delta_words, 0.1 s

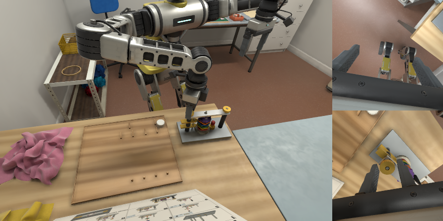R 100 443 440, 0 100 0, 39 0 92, 38. L 371 315 692, 0 100 0, -84 0 -55, 110. Base. Camera 571, 2 71 71, 100 -2 0

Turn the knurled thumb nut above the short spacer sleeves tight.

R right 0 ccw 10 close 34 L right 0
